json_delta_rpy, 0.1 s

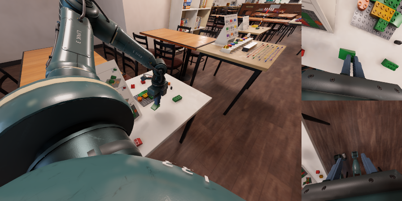R 447 -144 341, 0 -1 -100, 4 -100 1, 54. L 384 364 89, 1 -1 -100, 99 13 1, 8. Base. Head 50 44. Camera 82 63 504, 47 56 -69, 77 -64 0

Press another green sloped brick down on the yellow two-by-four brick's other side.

{"left": {"position": {"x": 6.7, "y": 24.8, "z": -1.6}, "rotation": {"roll": -0.2, "pitch": 0.1, "yaw": -1.6}, "grip": 0.00}}
